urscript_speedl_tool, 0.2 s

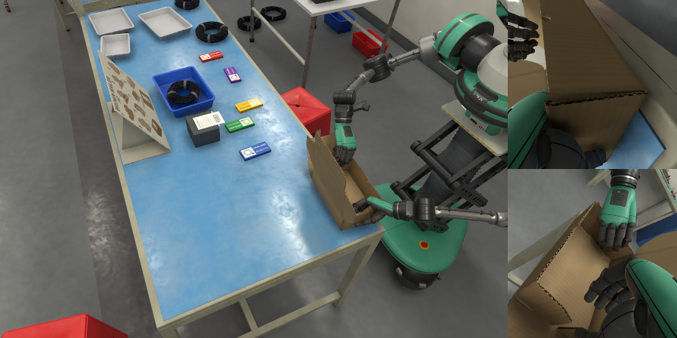R 324 946 865, -25 96 -8, 33 1 -94, 31, tips 15 24 124, 21 69 125, 4 70 125, -12 70 122, -28 72 109. L 365 1015 639, -69 67 -27, 38 3 -92, 4, tips 15 -36 124, 22 -54 123, 4 -56 123, -12 -57 121, -27 -57 109. Base. Camera 1794, 1 76 65, 100 -1 0

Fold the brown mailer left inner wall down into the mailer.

speedl(in_tool([0.009, -0.005, -0.006, -0.04, 0.06, -0.08]), a=5) # right
rq_move(173) # right
set_thumb([0.000, 0.000, 0.000]) # right
set_index([0.000, 0.000, 0.000]) # right
set_middle([0.000, 0.000, 0.000]) # right
set_ring([0.000, 0.000, 0.000]) # right
set_little([0.000, 0.000, 0.000]) # right
speedl(in_tool([0.000, 0.000, 0.000, 0.00, 0.00, 0.00]), a=5) # left
rq_move(255) # left
set_thumb([0.000, 0.000, 0.000]) # left
set_index([0.000, 0.000, 0.000]) # left
set_middle([0.000, 0.000, 0.000]) # left
set_ring([0.000, 0.000, 0.000]) # left
set_little([0.000, 0.000, 0.000]) # left
set_base([0.000, 0.000, 0.00])
